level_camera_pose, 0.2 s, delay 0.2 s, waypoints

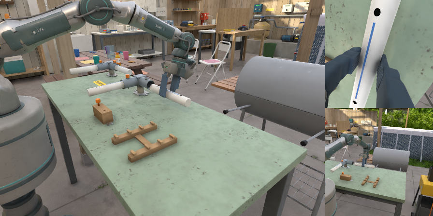R 27 345 903, -26 95 -20, 77 32 56, 35. Base. Camera 405, -1 41 91, 100 3 0
R507586476474595480577532556035 B500500500

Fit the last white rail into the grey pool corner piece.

R506586483472594479576535555026
